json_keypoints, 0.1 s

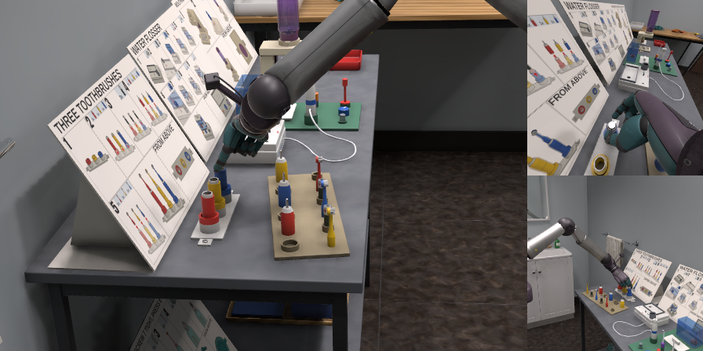R 715 -218 90, 49 -15 -86, -29 -96 0, 16, tips 16 25 124, 15 67 125, 7 44 65, -10 42 58, -22 41 53. Base. Camera 817 1308 718, -11 -91 -40, -99 14 -5
{"arm": {"points": [655.7, -199.8, 192.8, 720.0, -200.8, 90.0, 709.8, -235.0, 90.1], "thumb": [15.5, 24.8, 124.3], "index": [15.3, 67.0, 125.0], "middle": [6.8, 43.9, 65.4], "ring": [-9.7, 41.6, 58.1], "little": [-21.9, 40.5, 53.2]}, "base": [0.0, 0.0, 0.000]}

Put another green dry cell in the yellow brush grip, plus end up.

{"arm": {"points": [653.7, -200.0, 193.0, 718.1, -201.0, 90.2, 707.8, -235.2, 90.3], "thumb": [14.6, 25.8, 124.2], "index": [14.8, 68.5, 125.6], "middle": [5.8, 43.9, 71.4], "ring": [-9.7, 40.6, 62.2], "little": [-22.0, 39.5, 56.2]}, "base": [0.0, -0.1, 0.000]}
